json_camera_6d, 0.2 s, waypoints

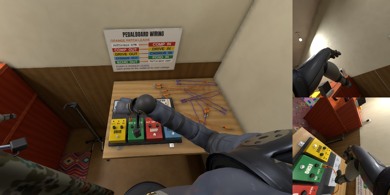R -96 78 647, 6 27 96, -99 -12 9, 32, tips 15 14 109, 15 79 110, 7 43 74, -10 40 66, -21 39 60. L -448 9 395, -34 -30 89, 20 90 38, 96, tips 15 12 123, 21 -106 124, 4 -106 125, -13 -107 122, -28 -104 102. Base. Head -23 51. Camera 748, 0 -63 -77
{"right": {"position": [-0.096, 0.078, 0.647], "rotation": [-0.141, 0.956, -0.256, -0.988, -0.122, 0.091], "gripper": 0.032, "thumb": [0.015, 0.014, 0.109], "index": [0.015, 0.079, 0.110], "middle": [0.007, 0.043, 0.074], "ring": [-0.010, 0.040, 0.066], "little": [-0.021, 0.039, 0.060]}, "left": {"position": [-0.448, 0.009, 0.395], "rotation": [0.919, -0.305, 0.248, 0.197, 0.903, 0.381], "gripper": 0.096, "thumb": [0.015, 0.012, 0.123], "index": [0.021, -0.106, 0.124], "middle": [0.004, -0.106, 0.125], "ring": [-0.013, -0.107, 0.122], "little": [-0.028, -0.104, 0.102]}, "base": [0.000, 0.000, 0.000], "head": [-0.406, 0.885]}

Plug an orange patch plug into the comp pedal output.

{"right": {"position": [-0.022, 0.083, 0.649], "rotation": [-0.047, 0.925, -0.377, -0.999, -0.039, 0.028], "gripper": 0.017, "thumb": [0.017, 0.027, 0.105], "index": [0.017, 0.068, 0.107], "middle": [0.007, 0.043, 0.073], "ring": [-0.010, 0.040, 0.065], "little": [-0.021, 0.040, 0.059]}, "left": {"position": [-0.447, 0.009, 0.395], "rotation": [0.919, -0.305, 0.248, 0.197, 0.903, 0.381], "gripper": 0.096, "thumb": [0.015, 0.012, 0.123], "index": [0.021, -0.106, 0.124], "middle": [0.004, -0.106, 0.125], "ring": [-0.013, -0.107, 0.122], "little": [-0.028, -0.104, 0.102]}, "base": [0.000, 0.000, 0.000], "head": [-0.406, 0.885]}
